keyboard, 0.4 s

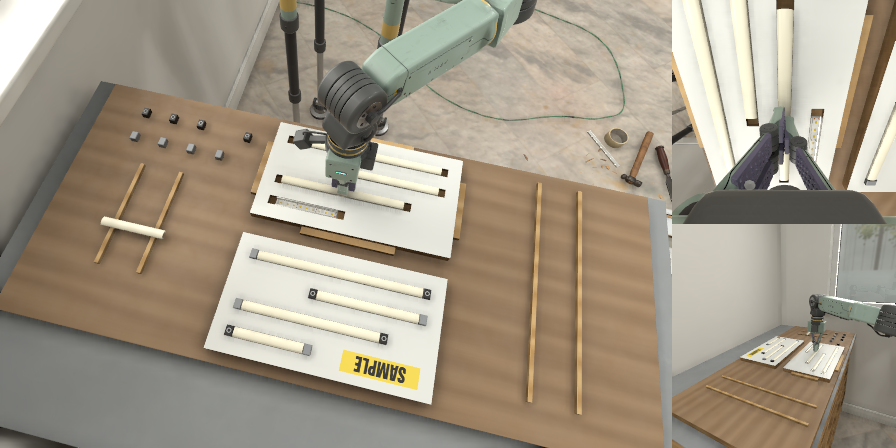R 34 672 348, 0 100 0, -23 0 -97, 0. Base. Camera 737, 3 93 37, 100 -3 0

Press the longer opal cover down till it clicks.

> f6
